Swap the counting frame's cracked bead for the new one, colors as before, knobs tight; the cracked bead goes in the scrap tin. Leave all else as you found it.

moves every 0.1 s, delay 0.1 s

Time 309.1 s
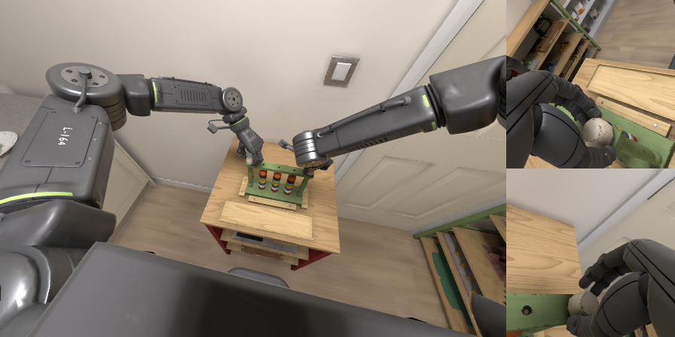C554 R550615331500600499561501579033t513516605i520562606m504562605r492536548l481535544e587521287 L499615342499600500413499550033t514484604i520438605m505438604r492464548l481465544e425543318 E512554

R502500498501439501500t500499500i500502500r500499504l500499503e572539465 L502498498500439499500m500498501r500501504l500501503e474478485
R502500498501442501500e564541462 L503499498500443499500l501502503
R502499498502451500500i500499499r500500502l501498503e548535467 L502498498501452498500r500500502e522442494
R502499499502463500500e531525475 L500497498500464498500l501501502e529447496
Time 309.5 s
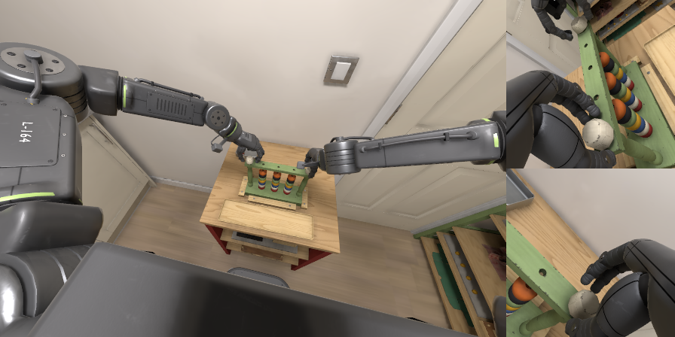C554 R549615331500600499495501600036t513515605i520564606m505563605r492534552l481534547e609534276 L499615343499600501402499482036t513485604i520436605m505437605r492466552l482468548e421529314 E512554

R502499500501473501500r500500502l501499502 L499497497499474499500r500500502e516473497
R501500500500478501500r500500502e511507489 L499499496499479499500r500500502l500500501
R499500500500480501500l500500501 L499500498500479499500l500500501
R499500499500481500500l500500501e506504494 L499500500501479499500r500500502
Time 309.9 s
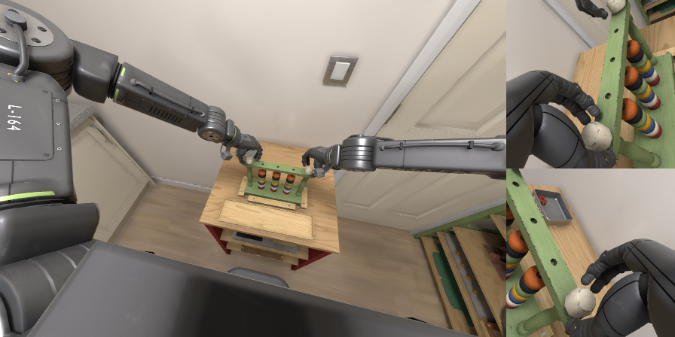C554 R549615331500600500465500594036t513515605i520563605m505563605r492534555l482533549e613537271 L499615342500600499411499454036t513485604i520436605m505437605r492466554l482468549e421526313 E512554

R499500499500479500500r500500501 L499499501501478500500
R500500498500473500500 L500499500500473500500l500499501e493520502
R501499498500468500500e492482504 L501499500500467500500
R501498500500465500500e498499502 L501499500501463499500
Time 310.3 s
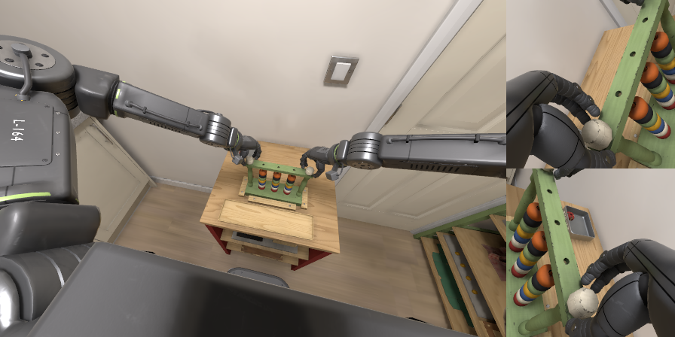C554 R550615331500600499438501578036t513515605i520563605m505564605r492534555l482532550e613534270 L499615342500600499430499428036t513485604i520436605m505437605r492466555l482467550e418534314 E512554

R500498501501461500500 L500499499501460500500
R500499500500456501500 L500499499501456500500
R500499498500450501500 L501499499500451500500e533506514
R500499498500444502500 L501500498500445500500e550491515
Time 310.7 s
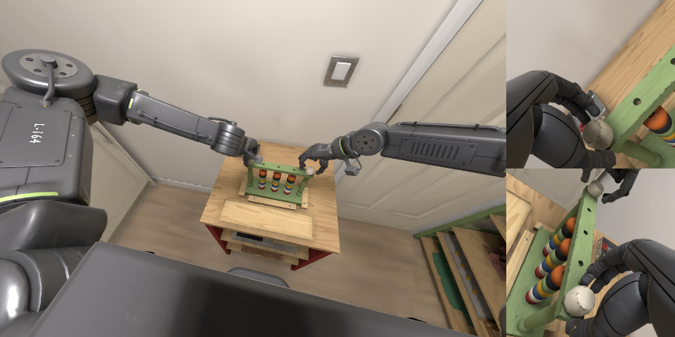C554 R550615332502600499407502538036t513515605i520563605m505564605r492534555l482532550e615544271 L499614342500600500476500403036t513485604i520436605m505437605r492466555l482467550e424538317 E512554

R498499498500439502500 L501500498500441500500e566474512
R498499498500437502500 L500499499500438501500e575464506
R498499498500437501500e461508537 L499499500500437501500e577464498
R498499498500440500500e456492538 L498498499501440501500e572468491
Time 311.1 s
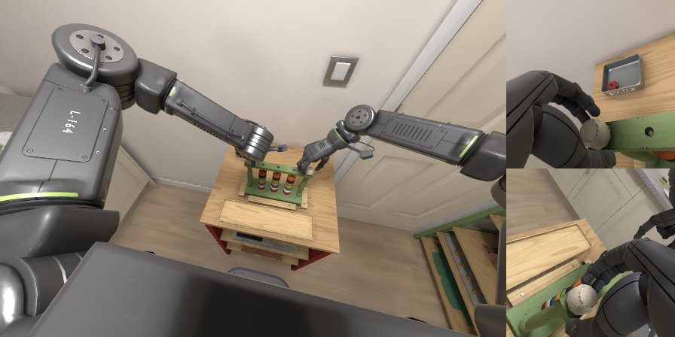C554 R550615331499600500406499465036t513515605i520563605m505564605r492534555l482532550e606551280 L499615342501600499548499412036t513485604i520436605m505437605r492466555l482467550e447529320 E512554

R497500498500444500500e444466539 L498498499501444501500e564474487
R499498499500458499500e447457531 L499497499500457501500e547484489
R501497500501476499500 L499498499500475500500
L499498499
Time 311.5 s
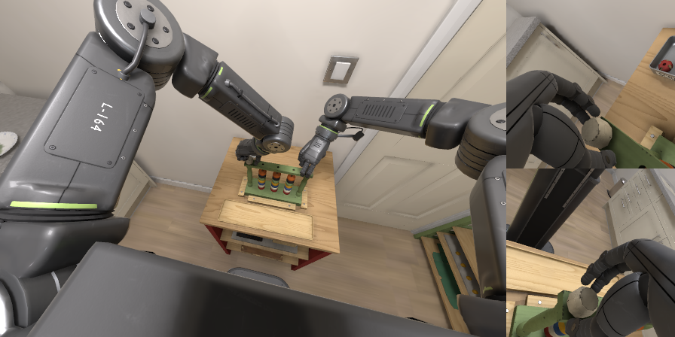C554 R549615331499600499438499421036t513515605i520563605m505564605r492534555l482532550e590540291 L499615342500600500586500450036t513485604i520436605m505437605r492466555l482467550e465522316 E512554

R501499499
hold
hold
hold
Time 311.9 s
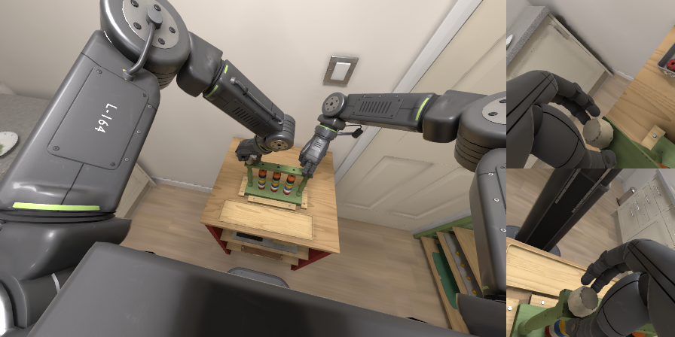C554 R550615331499600500440499420036t513515605i520563605m505564605r492534555l482532550e589540291 L499615342500600500587500452036t513485604i520436605m505437605r492466555l482467550e465521316 E512554

Rt500504500i500497500m500496500 Lt500497500i500504500m500504500
Rt500509500i500492500m500491500 Lt500491500i500509500m500509500
Rt500503499i500499500m500498499 Lt500498500i500502500m500501500
Rt501510498i499496499m500495498r500500499l500501499 Lt500492499i500504499m500504499r500500499l500500499
Rt501516495i499493498m500493497r500500497l501500498 Lt501486496i499506498m500506497r500500497l500500498
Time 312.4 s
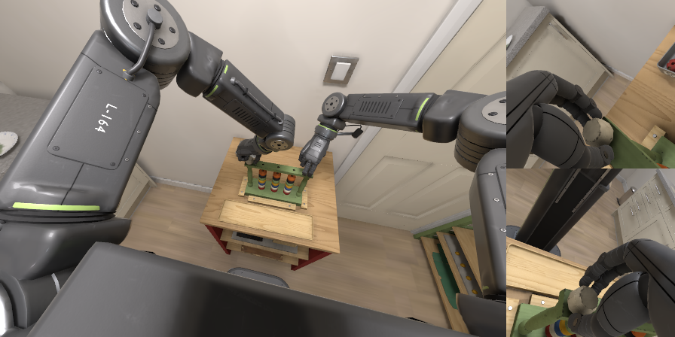C554 R550615331499600500440499420026t513521604i520560605m505559605r492534555l482533550e589540291 L499615342500600500587500451027t513480604i520441606m505441606r492466555l482467550e465521316 E512554

Rt502521493i499489497m499490496l501500498 Lt502477493i499512497m499512496
Ri499490498l501500498 Ll501500498
Rt502519494i498489498m499489497r500500498l500500498 Li499511497m500511496r500500498l501500498
R499499499500505499500m500489497r500500498l500500498 L500499499500505500500t503480493i498511497m500511496r500500498
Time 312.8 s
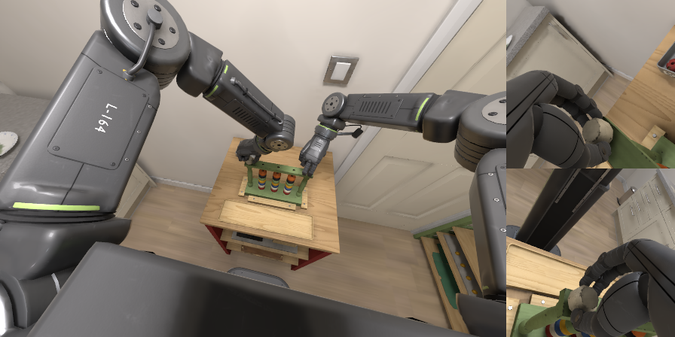C554 R550615331499600500440499420020t513525603i520558605m505558604r492534553l483533547e589540291 L499615342500600500587500451021t512476604i520443605m504443605r492466553l482467548e465521316 E512554

R499500499500524499500i498489497r500500498l500500498e519507490 L500499499500524500500r500500498l500500498
R499500499500544500500r500500498e539513478 L499500499500545500500r499500498l500500498e478492500
R500500498500557500500e551520467 L499500499500559500500e456501505
R500500499500561500500t501520493i499490497r500500498l500501498e549517462 L500500499500564500500t501480493r500500498l500500498e446506506
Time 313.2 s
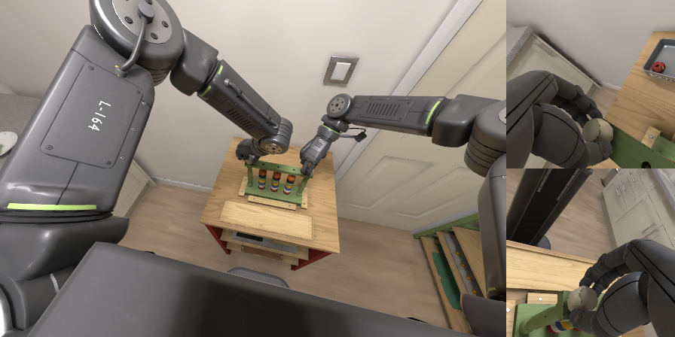C554 R549615331500600500417500444020t513524604i520557605m505557605r492534550l482533545e600543285 L499615342500600500566500425020t514476604i520443605m504443605r492466550l482467545e458519317 E512554

R500500500500563500500 L500500499500564500500e433519506
R500500500501562501500 L500500499500564500500e424530502
R500500500501560501500r500501499l500501499e520478475 L500500499500561499500t500480493r500499499l500499499e421540497
R499500500501557501500e507470484 L500499499501558499500e427540491
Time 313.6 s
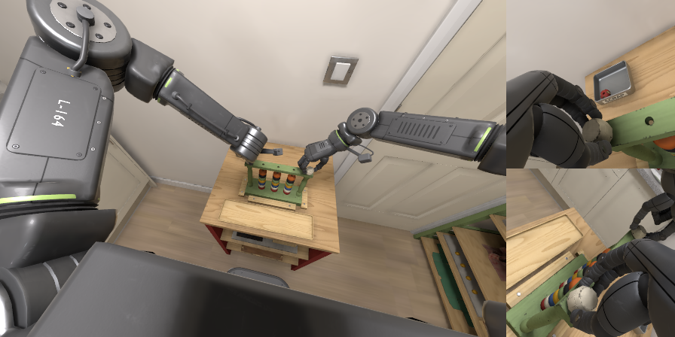C554 R550615332501600500401501516020t513524604i520557605m505556605r492534548l482534543e612540274 L499615342499600499493499400020t513476604i520443605m504443605r492466549l482467544e433528318 E512554

R498500500501547501500 L500499500501548499500e446533489
R499500500501536501500e478453506 L500499500501538499500e463522491
R500500499501528501500m500492497r499501499e474457510 L500500500501530499500t502480493r499499499l500499499
R499500498500524501500t502522492i499492498 L500500500500526499500e485505494
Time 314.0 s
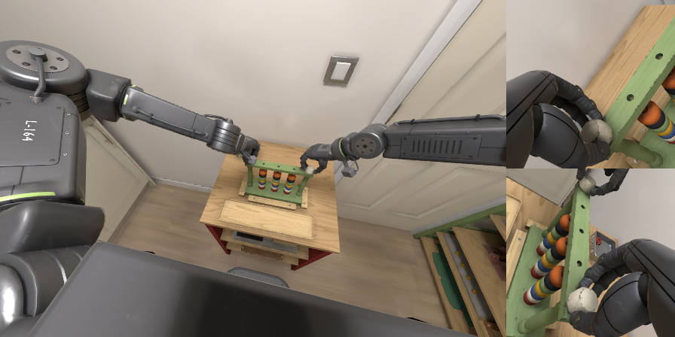C554 R550615332501600500425501566020t512523604i520556604m505556605r492535548l482535543e607525274 L499615343500600500441500420020t512476604i520444605m504443605r492465548l482466543e418536314 E512554

R499500498500524501500e508510496 L500500499500525500500
R500500499500527500500 L501500499500528500500e500493498
R501499501501532499500 L502500499500532500500
R501499501501535499500t506522493i498492498 L501500500500535500500e507489501
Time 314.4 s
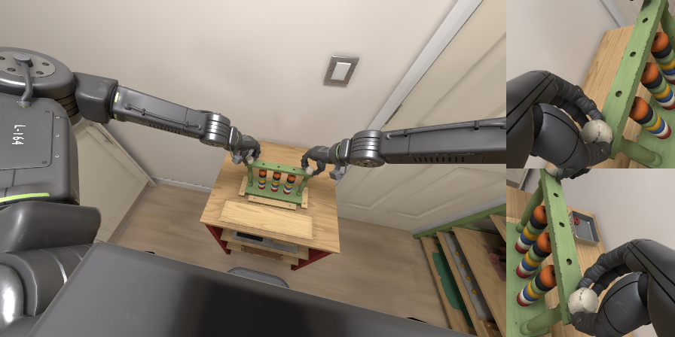C554 R550615331500600499449501586020t510523604i520556605m505557605r491536547l482535543e611530272 L499615342500600500417500444020t512477604i520444605m504444605r491464547l482465543e416534313 E512554

R501499501502537500500 L501499501501537500500e498514502
R500499501501541500500 L501500501500541500500e489543502
R500499501501545499500 L500500499499546500500
R500500500500550499500t504520493i498490497m500489496e476509527 L500500498499553499500
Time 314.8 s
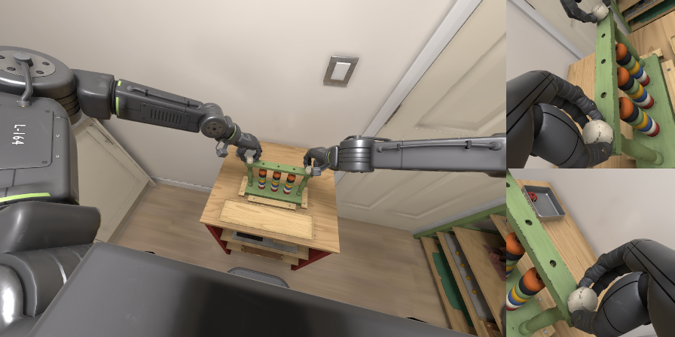C554 R550614331499600499493501600020t512524604i520557605m505557605r491536547l482535543e610537275 L499615343499600501401499487020t513477604i520445605m504444605r491464547l482465543e414543314 E512554

R500500500500556499500e462496534 L501500498499559499500
R500500499500560499500e447479538 L501500498499563499500
R500500499500562498500e434467537 L501500497498565500500e548514519
R501499499500561498500t507521492e431465530 L501499497498563500500t499478492m501508497r500499500e554501518
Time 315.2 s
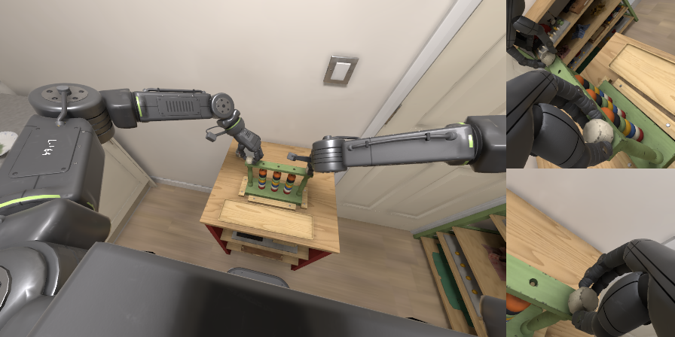C554 R549615331498600499557502582020t510524604i520556605m506557605r491536547l482535543e595532287 L499615343500600501416499555020t515477604i520444605m504444605r491464547l482465543e424552319 E512554

R501499500500557498500e433469522 L502500497498559500500e562479516
R501498500500550498500t511521492e442477515 L502499497499551501500e568457511
R500498500500533498500t514521493 L501498498500534501500t496479492e553460505
hold
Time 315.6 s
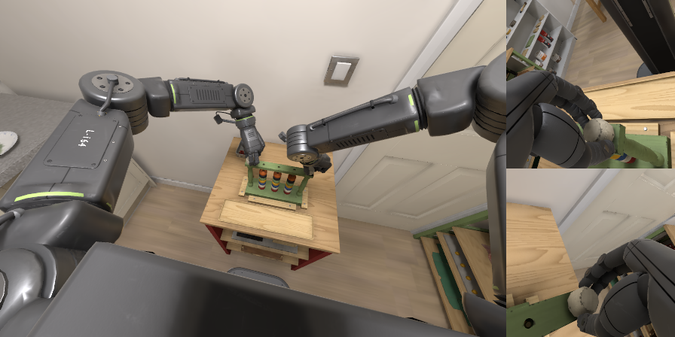C554 R550615331499600500595501530019t506525603i520557605m506556605r491536547l482535543e576523293 L500615342501600500469501595020t517477604i519444605m505445604r491464547l482465542e444541322 E512554

R500498500t515520493i498489497
Lt492478492m500506498
hold
Rt513518493i498486496m499493497 Li499507498
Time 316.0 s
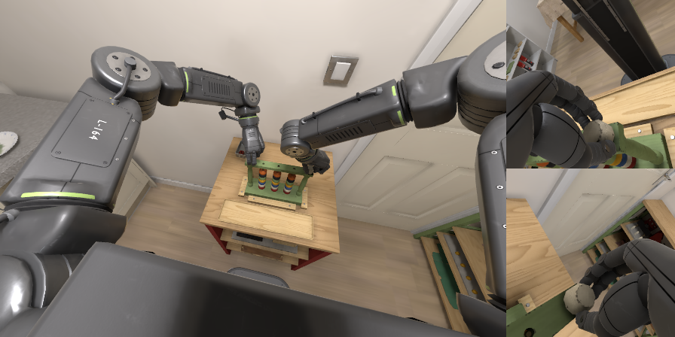C554 R550615331500600500597500523017t509527603i520559605m506554604r491536547l482535543e574523293 L499615343501600500477500597020t516478604i519446604m505445604r491464547l482465542e446539322 E512554

hold
Rt507509497i499492498m500497498 L502499497499500501500t496488497i500503499m500504499
R499499501500498500500t499500500i501500500m501501500 L502500497499498501500t501500500i501500500m500501500
R500499501500485500500t499499500i500501500m501502501e501494497 L501500497499486501500t500501500i500499500m500499500e488505500
R500499501500466500500t500498500i500501500m500502501 L501500497500467501500t500501500i500498500m500498500e465510496
